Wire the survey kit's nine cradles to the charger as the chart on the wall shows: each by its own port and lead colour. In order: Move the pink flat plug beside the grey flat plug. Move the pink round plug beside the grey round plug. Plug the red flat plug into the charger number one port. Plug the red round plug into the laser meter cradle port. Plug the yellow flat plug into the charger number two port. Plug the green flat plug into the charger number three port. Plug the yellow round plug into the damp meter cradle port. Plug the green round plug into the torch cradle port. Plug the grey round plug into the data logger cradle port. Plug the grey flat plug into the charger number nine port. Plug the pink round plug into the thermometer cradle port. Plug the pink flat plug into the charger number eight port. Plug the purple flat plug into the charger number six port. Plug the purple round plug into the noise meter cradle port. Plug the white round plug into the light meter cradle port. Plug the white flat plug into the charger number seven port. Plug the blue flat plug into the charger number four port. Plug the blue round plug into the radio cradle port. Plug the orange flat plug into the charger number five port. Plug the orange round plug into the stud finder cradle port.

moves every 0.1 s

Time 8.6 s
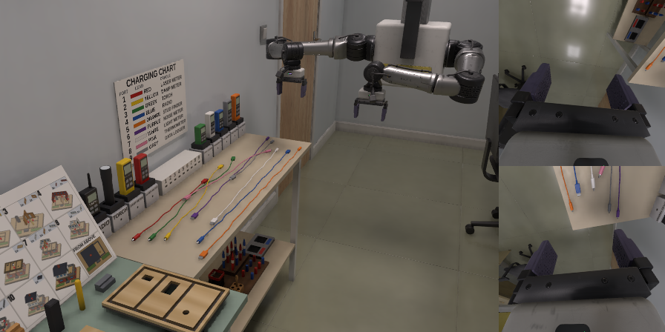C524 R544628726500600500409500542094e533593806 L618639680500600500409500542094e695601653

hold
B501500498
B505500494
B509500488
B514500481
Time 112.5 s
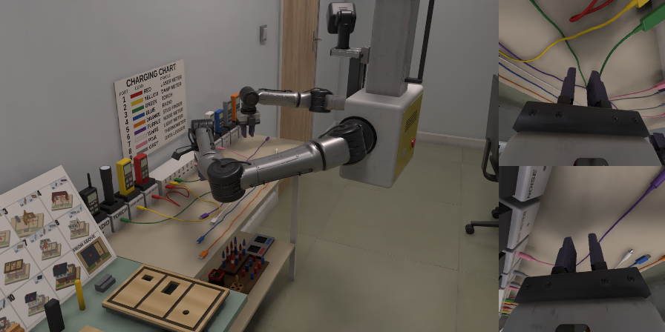C524 R500676733497600509595500531024e579640743 L459675618500600501468500595022e482640543

R532501532499531500500e529505518 L507502439500472499500
R532501532499531500500e529503517 L507502439499472499500
R531501531500530499500e528501515 L507501442499473499500
R529501529500528499500 L506501446500475500500
R524500524500523500500 L505501454500479500500
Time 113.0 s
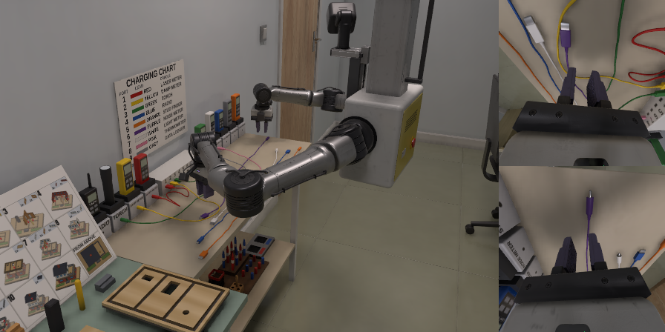C524 R516676749502600508597500477024e595642752 L462676587500600501427500568022e495636515

R517500517500516500500 L504501467500485499500
R510500510500510499500 L502500481500491499500
R503500505 L500500493499496500500
R500500502500501500500
L500500501500500500500
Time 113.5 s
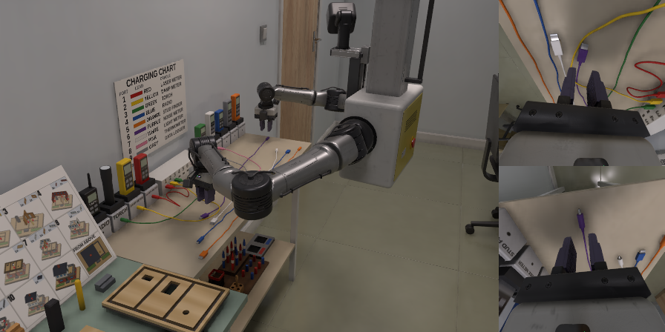C524 R520676753503600508594500465024e599642754 L463676580501600500419500559022e500633508

hold
hold
R500506500 L500507499500501500500
R500514501500501500500 L500514498500502500500
R501523501 L500522498500503500500
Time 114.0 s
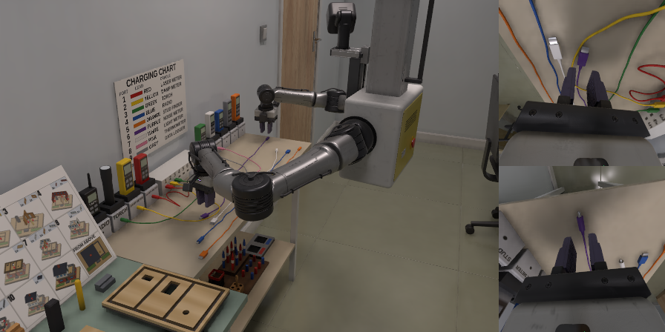C524 R520680753503600508593500464024e599643753 L463680580501600500420500560022e500634507

R501527501501502500500 L500526498500503501500
R501524501 L500523499500502501500
R501517501 L500516499
R500509501 L500508500
hold
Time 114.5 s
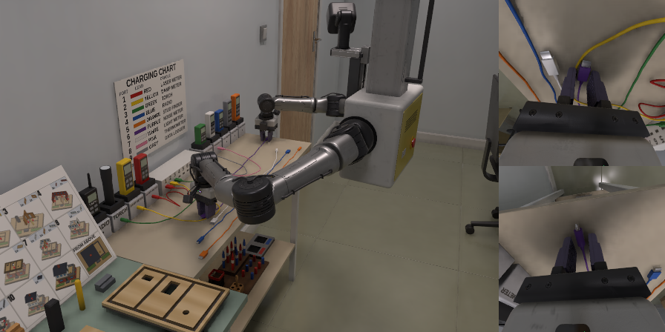C524 R520689754503600509593500463024e600648752 L463689579500600500422500562022e501636507

hold
hold
R500500500500500500476 L500500500500500500478
hold
hold
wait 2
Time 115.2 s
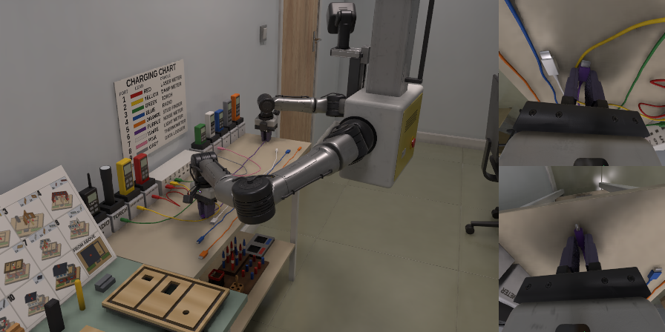C524 R520689754503600509593500463013e600648752 L463689580500600500422500562015e501636507

hold
hold
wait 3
R499491499 L499492501
R496482497500499500500 L499483504500501500500
R490475495499494500500 L496476512500504500500
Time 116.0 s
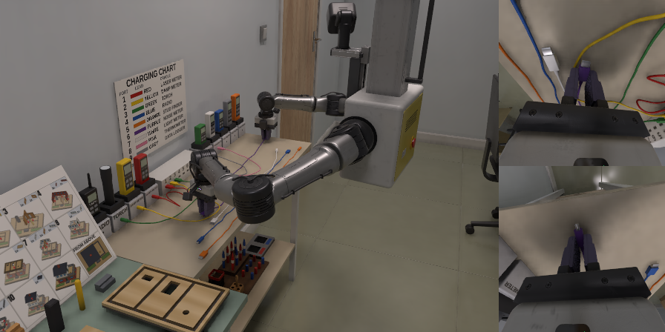C524 R520686753503600508593500463011e599647752 L463686580500600500422500563015e500635507

R486474495499487500500e487483499 L493474521500508500500
R485481496500478500500e488486498 L488481533500517500500
R486489498500471500500e489492497 L484490542500527500500
R486496498500467500500e491494497 L483497547499531500500
R485497497500466500500 L483498549500532500500e475505548
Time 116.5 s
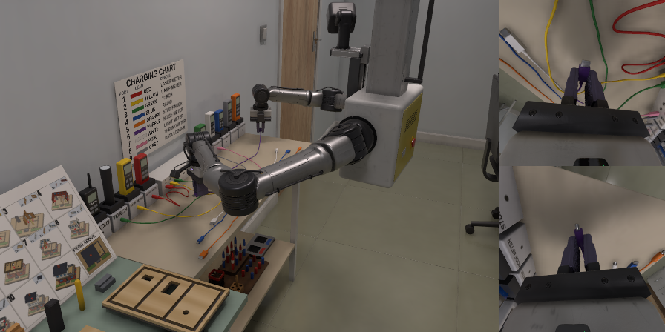C524 R513678751500600508600500499011e593641751 L458678595500600500445500583015e490639524

R485498496500466500500 L486498550500532500500
R485499495500467501500 L489499550500531500500
R486501493500467501500 L494501553500530500500
R487502492500466500500 L498502557501529501500
R487503492500466500500 L502502559501529501500
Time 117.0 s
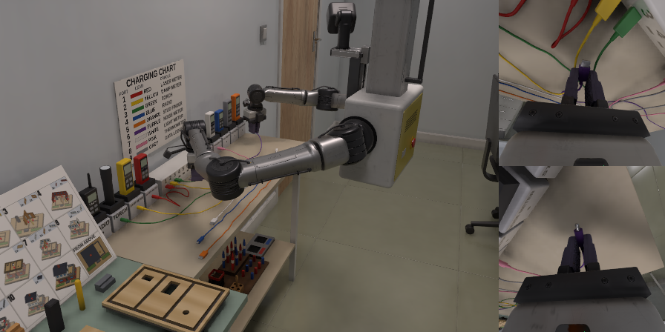C524 R504678748495600506578500563010e588640749 L452677626501600500505500600015e481641551

R487504491500467500500 L503503557500528500500
R485506493500471500500 L499507549500523500500
R482509496500477500500 L494510538501517500500e499499538
R482511501500487501500 L489511523501509501500
R484511503 L487509511500503501500
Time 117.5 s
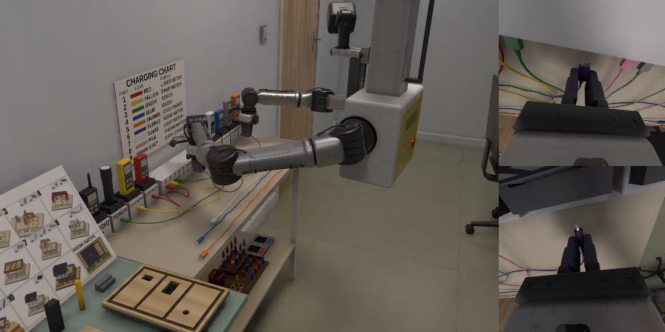C524 R497681746493600503542500591010e581640744 L451681649501600500540500591015e479641574

R491507503 L491507503
R497502501500500500500 L497503501
hold
hold
hold
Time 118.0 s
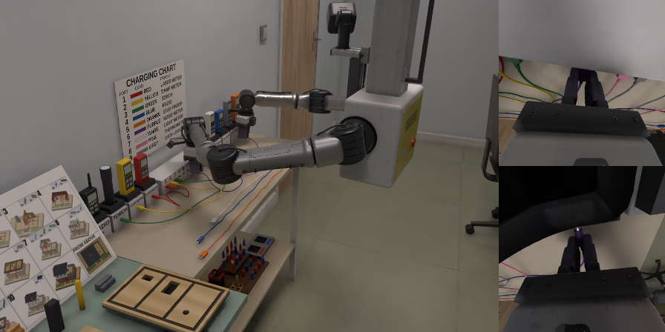C524 R493683747492600503541501591010e579641743 L448683651500600500541500591015e479641576

R496500502 L497499500501500500500
R493500504501500500500 L494498502
R492500504 L491498503
R492499505 L491499504
R490499505 L490499504501500501500
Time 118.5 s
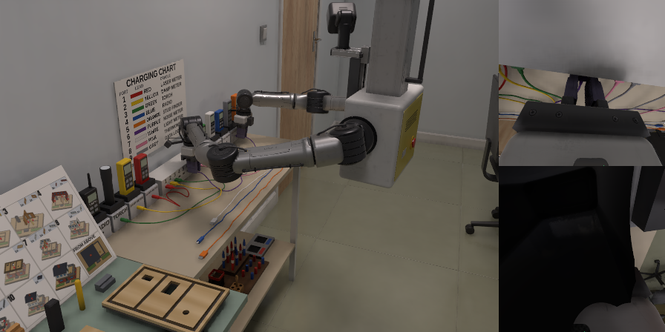C524 R491683748492600503541500591011e575640741 L446683652501600500541499591015e479641578

R488499505501500501500 L488499505
R487498506501500502500 L487498505501500502500
R487498506 L487498506
hold
hold
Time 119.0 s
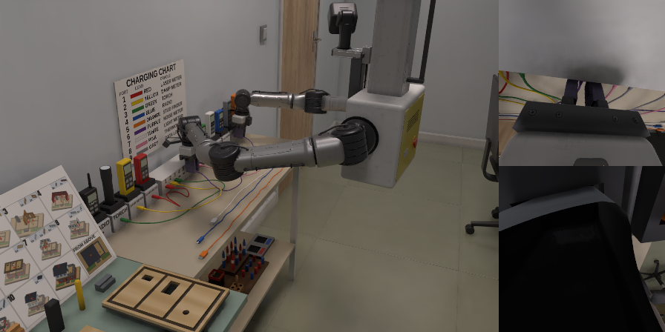C524 R489683749492600504541500591011e572639738 L444683652500600501541499591015e480640580

hold
L491498504
R494498503 L494499503501500501500
R497499501500500501500 L497500501500500500500
R498499501
hold
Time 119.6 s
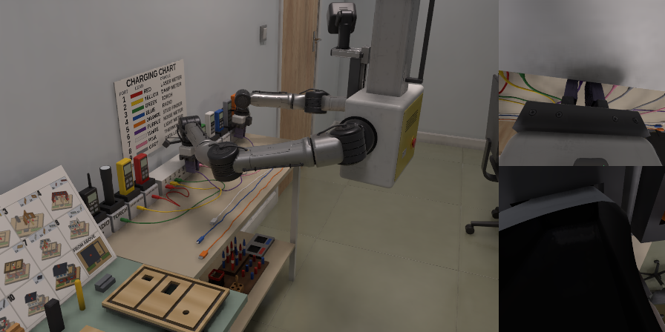C524 R489684749492600504541500591011e574640739 L444683652501600500542499591015e480641579

hold
L498499501
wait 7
R498499501500500500513 L499499501500500500510
L499499501500500500507
hold
hold
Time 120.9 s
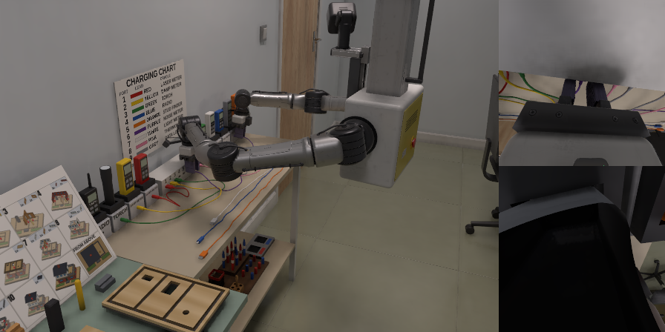C524 R489683749493600503541500591011e573640739 L444683652501600500541499591020e480641579

hold
hold
hold
R502497499 L502496499
R505490498 L504489497
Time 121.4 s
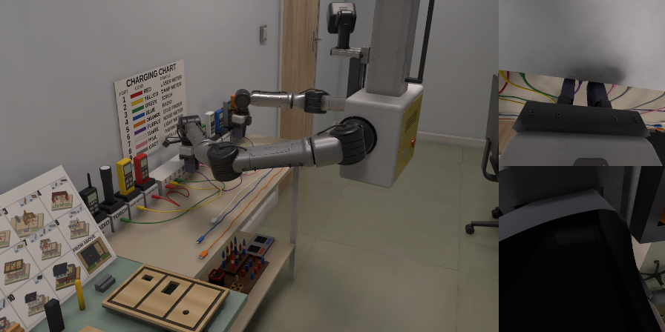C524 R489683749492600504541500591024e574640739 L444682653501600500542499591022e480641579

R510484494500502500500 L508483491501497501500
R517481490500504500500 L512481482500492500500
R521485486500511500500 L515486468500484500500
R523492483500521500500 L517494455500475500500
R524498480500528499500 L517501445500469499500
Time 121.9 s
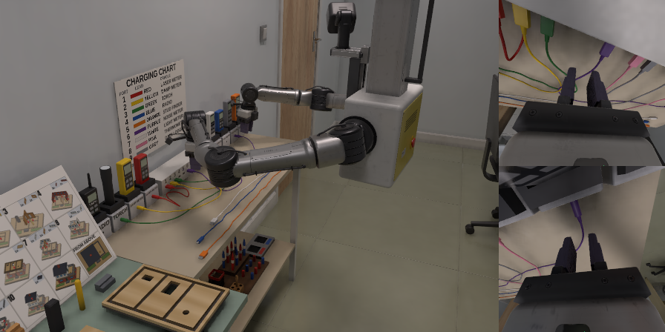C524 R497675743492600506556500583024e582639745 L451674640499600501520499598022e479640563

R526501478499529499500 L517503442499468499500
R527501477499529500500e517506509 L517502443499467499500e512499442
R528502478500530500500 L517502444500467499500
R528501478500530499500 L517502444500467499500
R528501476500529499500e513506505 L517502443500467499500
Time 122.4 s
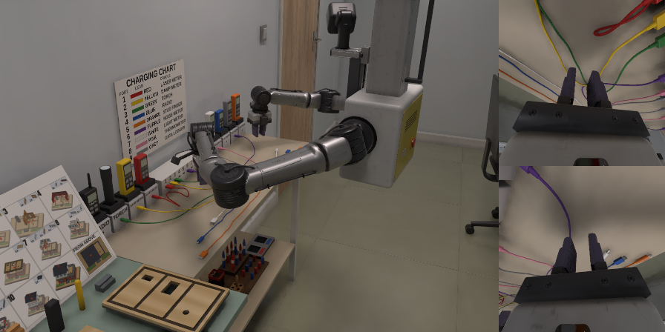C524 R512675731496600508591500542024e591643750 L460675610500600501461499592022e486640532

R528501476500529500500e513497507 L517502442500467499500
R528501477499530500500e512494507 L517502443500468499500
R526501479499528499500e511492507 L516502446499469499500
R524501480499525499500e508494505 L515501450499471499500
R519501484500520499500e505496503 L512500459500477499500
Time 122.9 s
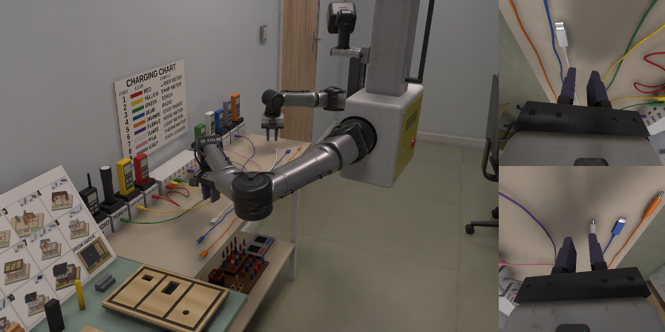C524 R524676720500600509600500497024e597641753 L467676583500600500419500559022e502633505

R513500489500514499500e503497502 L509500471500484500500
R507500495500508500500e502498501 L504500485500491500500
R502500499e501498501 L501501495
hold
hold
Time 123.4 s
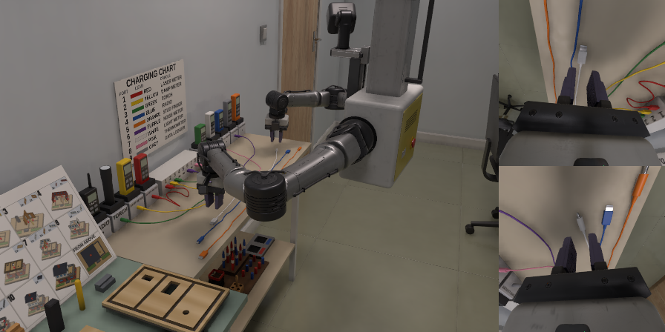C524 R529676716502600509598500479024e598640754 L471676572500600501409500541022e508629499

R500501499 L500500500
R500507499499498500500 L500506500499499500500
R500514499499495500500 L500513501499498500500
R501523499500493500500 L501521501500498500500
R501528498500492500500 L501525500500498500500
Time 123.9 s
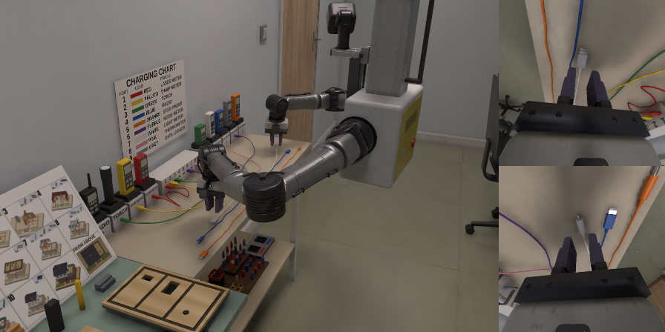C524 R529680716502600508599500484024e599642753 L470680572500600500408500540022e507630499

R501526499 L501523499
R501518500 L500516500
R500509501 L500508501
L500503501
hold
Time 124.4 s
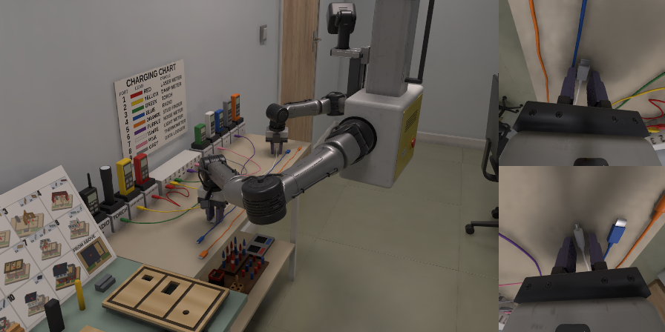C524 R530690716501600508599500489024e600646753 L471689572500600500408500538022e507632500

hold
R500500500500500500476 L500500499500500500478
hold
L500500500
hold
hold
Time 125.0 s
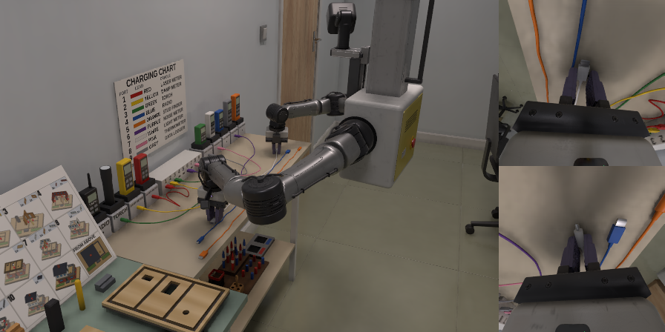C524 R530690716501600508599500489011e600646753 L471689572500600500408500538018e507632500

hold
hold
hold
R499494499 L500492502
R497487499 L499483505
R492477500 L495475512500503500500
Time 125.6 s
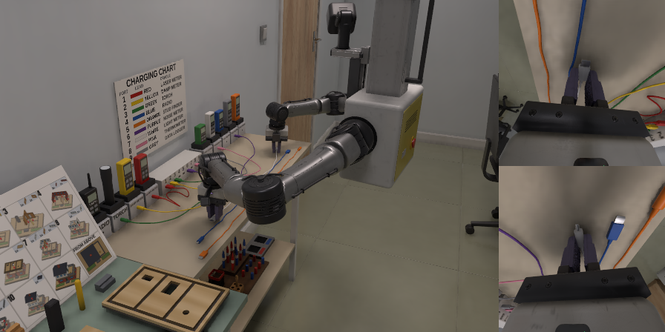C524 R530688715501600508599500489011e599645753 L471687572500600500408501538015e507632500

R487472502500498500500 L489473521500508500500
R478477506500490500500 L482480534500518500500
R471486509500481500500e481486494 L476489545500527501500e468514541
R464491512500476500500 L473494551500531501500e466513549
R460493514500474501500 L472494553500531500500e468511553
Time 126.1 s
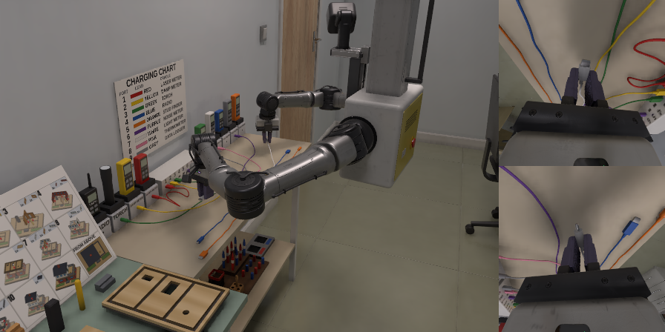C524 R517677719500600508599499513011e590638750 L461676592500600500428500569015e493637517

R458495514500473501500 L474495553500532500500e472508553
R459495513500473501500 L477496552500532501500
R464497511500473500500 L483498553500532501500
R469500509501473501500 L489500554500531500500
R477504505501473501500 L496503556500530500500
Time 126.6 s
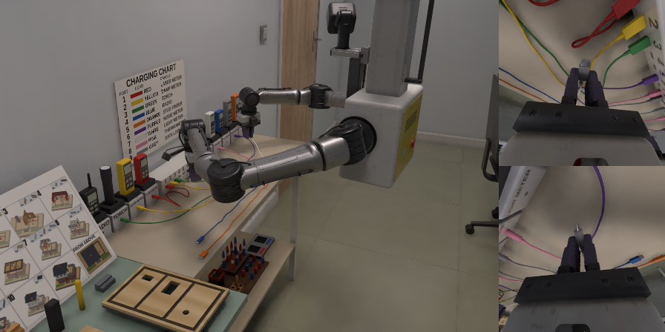C524 R496675725496600506581500559011e577635743 L451675621500600499478501598015e481640546

R483507501500473501500 L502505558500530501500
R488508499500473500500 L508506559500531501500
R489509499500475500500 L511507557501530500500
R487511501500481500500 L507509548501525500500e500499543
R485513502500487501500 L500511538500520500500
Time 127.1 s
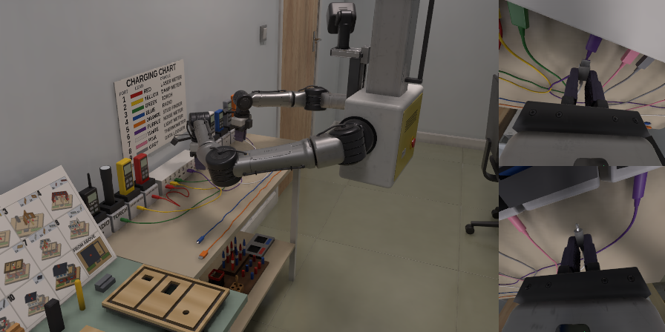C524 R489679726493600504547500589011e572636739 L454678650500600499532501595015e479641573

R486512503500493501500 L493511524500511501500
R490510504 L491512513
R495505502 L494508505
L498503501500500500500
hold
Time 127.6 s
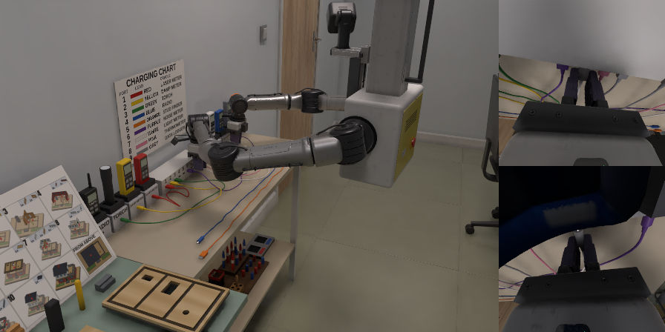C524 R484683727492600503541500591010e569638735 L451682658499600499541501591015e480642582

hold
R497500502 L497500501
R493500504 L494500502501500499500
R491499505501500500500 L492499504
R491498504501500501500 L491499504
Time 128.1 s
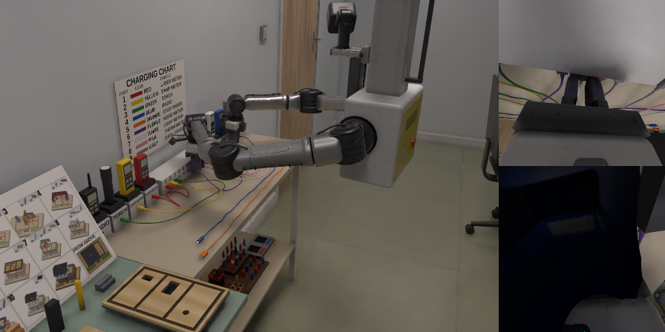C524 R482684729493600503541500591011e567637734 L449682658501600500541500591015e480641583

R490498504 L490499504500500501500
R488498506501500502500 L488498506501500502500
R486497506 L487498506
R486497506 L486498506
L489498505501500502500
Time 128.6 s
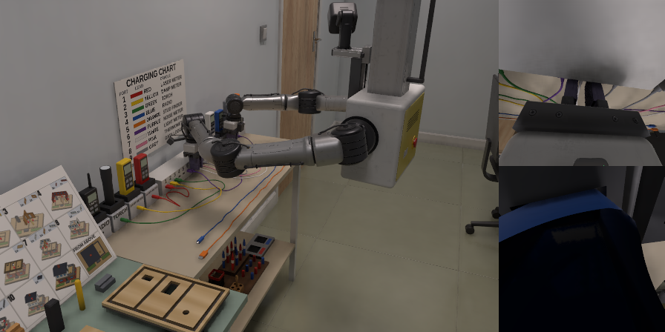C524 R480684729493600504541499591011e564636731 L447683659501600499541500591015e481640586

hold
hold
L490498505
R494498503 L493499503501500501500
R497499502500500501500 L496499502
L497500502
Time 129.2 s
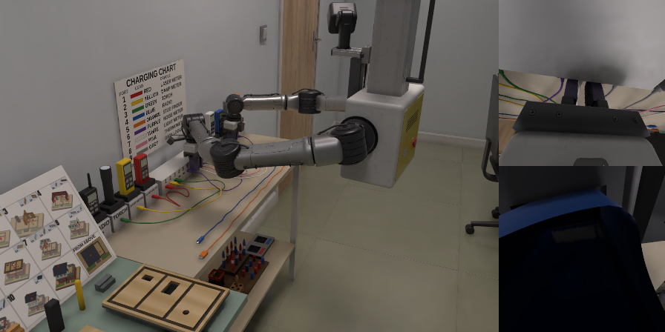C524 R480684729492600504541500591011e565637731 L447683659500600500541500591015e481641586

R497499501
hold
hold
L498499501500500500500
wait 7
R497499501500500501511 L498499501500500500510
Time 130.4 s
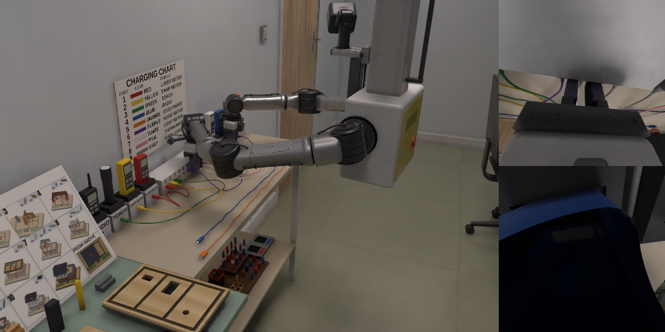C524 R480684729493600504541500591011e565637732 L447683659500600500541500591015e481641585

L498499501500500500507
hold
hold
R498499501
hold
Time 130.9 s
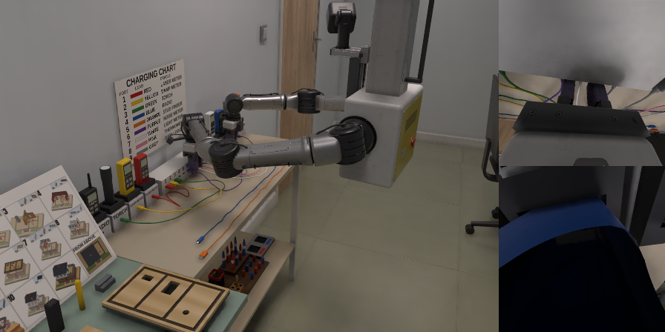C524 R479683730492600504541500591022e565637731 L447682659500600499541500591022e481641585

R502499500 L502499499
R503494499 L503492498
R506488497 L505485495501499500500
R514483495 L509481485501495501500
R521481494500503499500 L512483471500490501500
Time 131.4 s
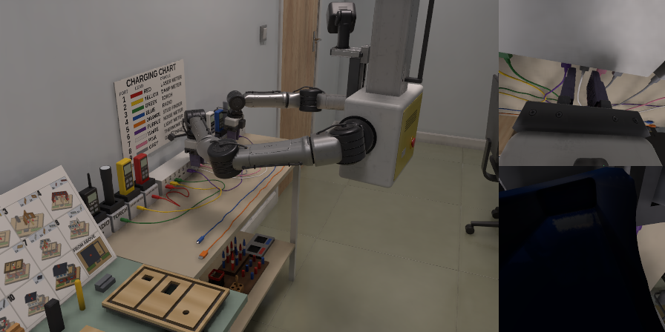C524 R482679729491600504541500591022e568636735 L449677657500600501538500592022e480640581

R523487493499512499500 L511491455499483501500
R524495493498521499500 L508498444499478500500
R528500493498526499500 L507501439499476500500
R532501493498527499500 L507501439499476501500e507499441
R534501493498527499500e523504516 L508502439499475501500
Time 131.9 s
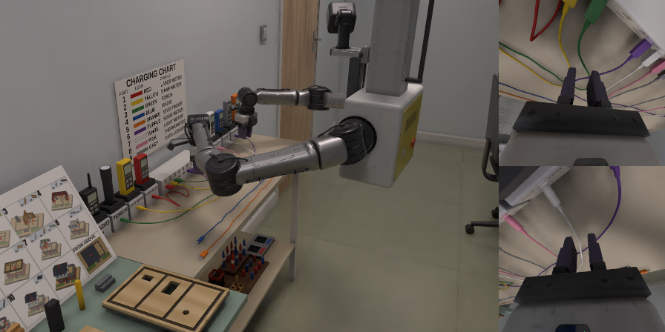C524 R497675725494600504571501571022e578637743 L454674628497600499501501600022e480641552

R534501493498527499500e524505515 L508502439499475500500
R534501493498527499500e524505514 L508502439499475500500
R534501493498527499500 L507502438499475501500
R534502493498526499500 L507502439499476501500
R534502492498526499500 L507502439499476501500
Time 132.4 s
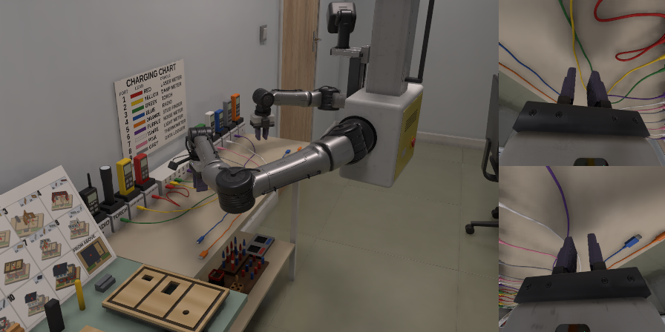C524 R515675721497600504596502529022e591640750 L457675596496600497457501590022e490638523

R534501492498527499500 L507501440499476501500
R534501493498527498500 L507501440500476501500
R534500493498527498500 L508501440500475501500
R532501493498526499500 L508501441499476501500
R529501493499523499500e520500507 L507501444499478501500
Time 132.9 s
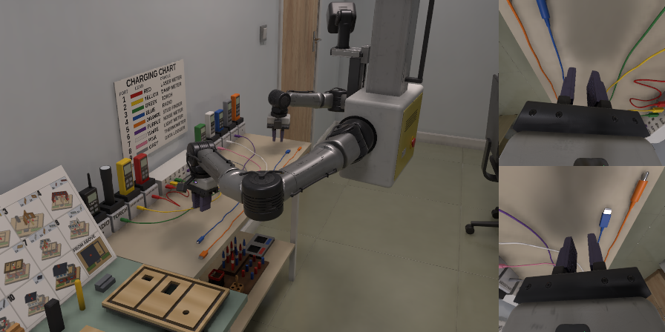C524 R531676717499600502599501484022e604643755 L461676567496600495424501565022e508628499

R525501494499519499500 L506501450499480501500
R517500497499514499500 L504500463500485500500
R511500498499509499500 L502500477500490500500
R505499499500504500500 L501500489
hold
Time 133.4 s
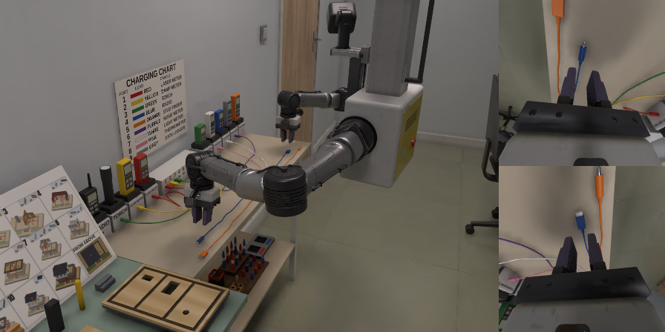C524 R541676715500600500591500458022e610643757 L463676546497600493409500541022e519621490

R500500501500500500500
hold
R500502500 L499501500
R499508499 L499507499
R499516499 L500515498
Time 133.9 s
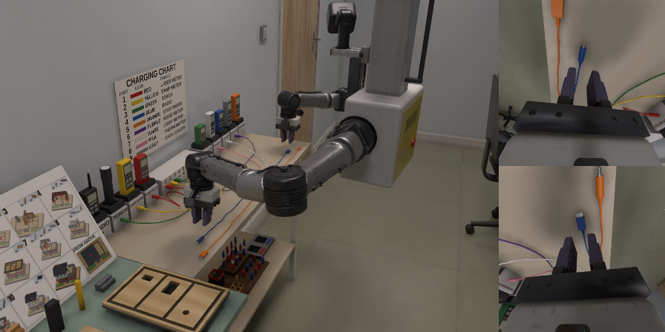C524 R541676715500600500591500458022e610643757 L463676546497600493409500542022e519621490

R500524499499500500500 L500523498499500501500
R500528499 L500527497
R500525500 L500524498
R500517500 L499517499
R500508500 L499508500
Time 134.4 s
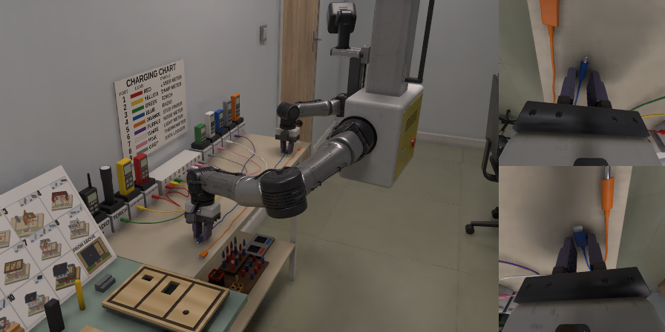C524 R541689714500600499591499458022e611649755 L463689545496600492409500542022e518623490

L500502500
R500500500
hold
R500500500500500500478 L500500500500501500478
hold
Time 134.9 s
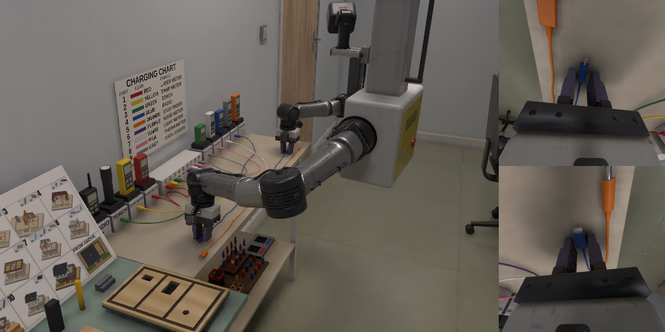C524 R541690714500600499591500458022e612650755 L463689545496600492409500542022e518623490

L500500500500500500500
hold
hold
hold
hold
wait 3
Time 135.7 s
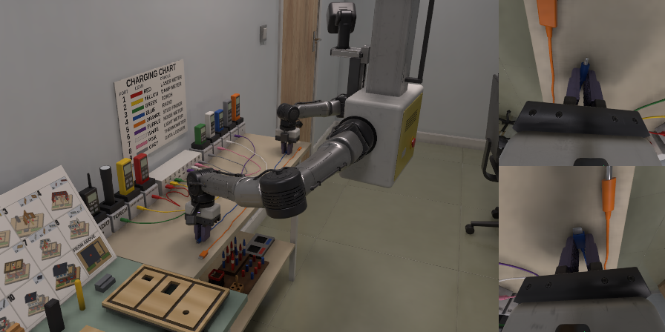C524 R541690714500600499591500458015e612649755 L463690545496600492409500542011e518623490

R499493499 L498490500
R497484498 L495480501500501500500
R491474493500499500500 L487474502499506499500
R484470487500497500500 L477474502498512499500
R474476478500490500500 L464482501497522499500
